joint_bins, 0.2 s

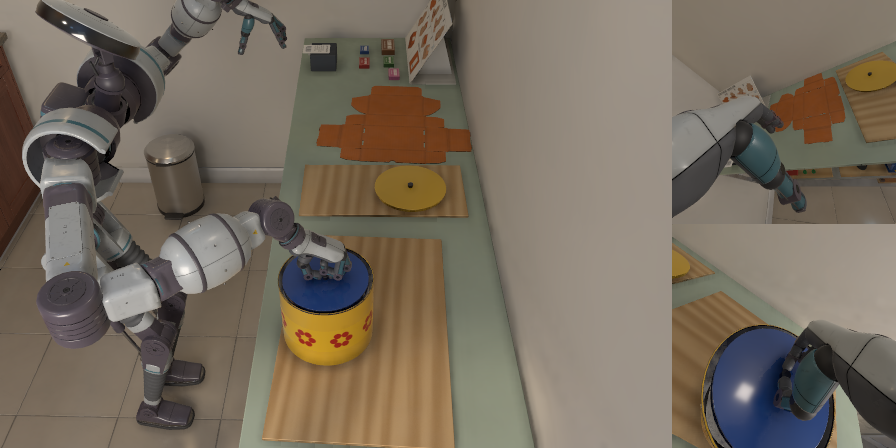R joints 105 74 -84 118 62 -63 47, 680 -353 203, 0 0 -100, 100 6 0, 4, tips 24 39 133, 27 72 135, 9 55 78. L joints 1 65 64 135 71 -109 37, 404 554 370, 0 0 -100, -92 -38 0, 119, tips 21 14 152, 30 -130 154, 6 -130 154. Torso joints 491. Base. Camera 796 -1473 1373, -6 75 -66, 100 6 -2

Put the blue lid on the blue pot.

126 128 128 128 126 130 129 0 128 128 128 128 128 128 128 128 128 128 128 128 128 128 128 128 255 128 128 128 128 128 128 128 128 128 128 128 128 128
